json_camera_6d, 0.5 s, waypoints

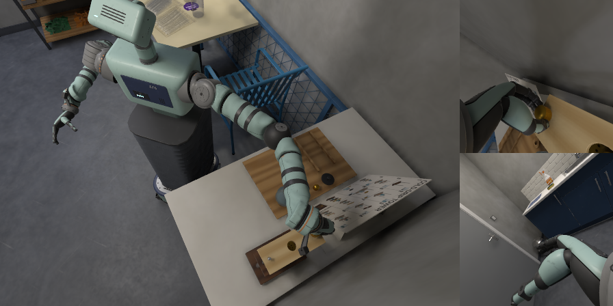R -705 -75 1064, 48 82 -31, -86 51 1, 81, tips 13 -10 103, 18 89 104, 3 90 105. L 277 252 793, -3 48 88, -99 8 -8, 23, tips 11 -21 104, 20 -56 104, 5 -56 104. Base. Camera 1115, 3 -48 -88
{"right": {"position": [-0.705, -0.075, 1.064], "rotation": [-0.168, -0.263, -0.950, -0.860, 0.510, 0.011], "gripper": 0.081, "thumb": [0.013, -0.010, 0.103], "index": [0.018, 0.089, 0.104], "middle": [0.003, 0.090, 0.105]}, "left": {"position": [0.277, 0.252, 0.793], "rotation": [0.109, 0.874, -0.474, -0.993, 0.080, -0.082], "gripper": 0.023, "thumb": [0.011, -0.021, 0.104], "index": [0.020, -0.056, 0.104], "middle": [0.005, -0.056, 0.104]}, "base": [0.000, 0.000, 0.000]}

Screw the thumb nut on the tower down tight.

{"right": {"position": [-0.706, -0.075, 1.064], "rotation": [-0.168, -0.264, -0.950, -0.860, 0.510, 0.010], "gripper": 0.081, "thumb": [0.013, -0.010, 0.103], "index": [0.018, 0.089, 0.104], "middle": [0.003, 0.090, 0.105]}, "left": {"position": [0.278, 0.252, 0.794], "rotation": [-0.450, 0.780, -0.436, -0.892, -0.412, 0.184], "gripper": 0.001, "thumb": [0.016, -0.049, 0.094], "index": [0.018, -0.043, 0.101], "middle": [0.005, -0.044, 0.100]}, "base": [0.000, 0.000, 0.000]}
